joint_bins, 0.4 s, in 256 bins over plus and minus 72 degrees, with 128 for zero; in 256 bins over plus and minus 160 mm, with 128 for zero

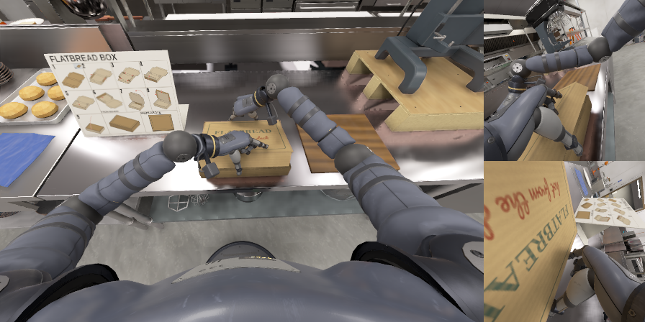R joints 55 20 -48 75 67 -66 -60, 647 -48 45, 37 -1 -93, 3 100 0, 72, tips 15 -13 123, 15 106 123, 6 44 74, -10 40 66, -21 39 60. L joints 39 32 -54 126 52 -53 21, 401 -57 113, -2 -46 -89, -54 75 -38, 72, tips 16 12 123, 15 -106 124, 6 -43 74, -10 -40 66, -22 -40 59. Torso joints 730. Base. Head -4 57. Camera 120 -5 538, 54 -4 -84, -7 -100 0

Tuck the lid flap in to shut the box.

128 128 128 128 128 128 128 192 128 128 128 128 128 128 128 128 128 128 128 128 128 128 128 124 134 126 121 147 153 99 190 128 128 128 128 129 128 128 128 128 128 128 128 128 128 128 128 128 128 128 128 128
